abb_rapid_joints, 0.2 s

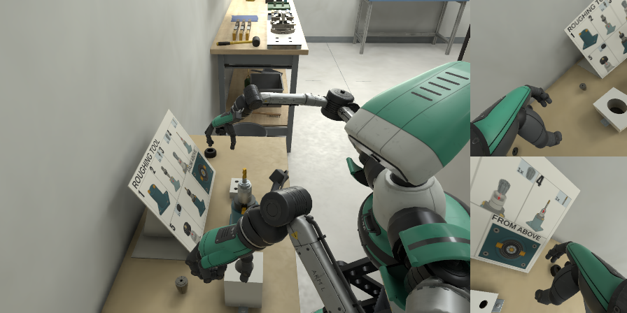R joints 109 79 -83 106 -110 73 -137, 559 -393 988, 3 0 -100, 97 -25 3, 66, tips 15 6 124, 24 87 126, 7 87 126, -10 41 66, -21 39 60. L joints 110 69 -58 117 86 -96 39, 471 256 1116, 0 1 -100, -99 11 0, 61, tips 15 -9 124, 24 -84 125, 7 -85 125, -10 -40 66, -21 -39 59. Torso joints 179. Base. Camera 403 663 1652, 8 -83 -56, -100 -9 -2
T_ROB_R: MoveAbsJ [109.1,79.3,-83.2,106.1,-110.3,73.3,-137.3], vmax, fine, tool0;
T_ROB_R: g_MoveTo 66.2;
T_ROB_R: Set_thumb [14.8,5.8,124.5];
T_ROB_R: Set_index [24.1,86.8,125.8];
T_ROB_R: Set_middle [6.8,87.1,125.6];
T_ROB_R: Set_ring [-9.9,40.5,65.7];
T_ROB_R: Set_little [-21.1,39.4,59.5];
T_ROB_L: MoveAbsJ [110.1,69.4,-58.2,116.6,85.9,-96.1,39.1], vmax, fine, tool0;
T_ROB_L: g_MoveTo 60.7;
T_ROB_L: Set_thumb [15.5,-8.8,124.4];
T_ROB_L: Set_index [23.9,-84.1,125.1];
T_ROB_L: Set_middle [6.8,-84.8,125.1];
T_ROB_L: Set_ring [-9.8,-40.1,66.0];
T_ROB_L: Set_little [-21.3,-38.7,59.3];
Set_torso [179.1];
Set_base [0.0,0.0,0.0];

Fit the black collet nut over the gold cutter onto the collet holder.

T_ROB_R: MoveAbsJ [110.1,77.8,-88.8,96.4,-109.7,67.3,-141.9], vmax, fine, tool0;
T_ROB_R: g_MoveTo 66.6;
T_ROB_R: Set_thumb [14.8,5.0,124.3];
T_ROB_R: Set_index [24.0,87.0,125.8];
T_ROB_R: Set_middle [6.7,87.0,125.4];
T_ROB_R: Set_ring [-9.9,40.6,65.6];
T_ROB_R: Set_little [-21.6,39.4,59.8];
T_ROB_L: MoveAbsJ [110.0,69.5,-58.3,116.7,85.9,-96.0,39.1], vmax, fine, tool0;
T_ROB_L: g_MoveTo 60.5;
T_ROB_L: Set_thumb [15.5,-8.9,124.4];
T_ROB_L: Set_index [23.8,-84.3,125.1];
T_ROB_L: Set_ring [-9.9,-40.1,66.1];
T_ROB_L: Set_little [-20.6,-38.8,58.9];
Set_base [0.1,0.2,0.0];
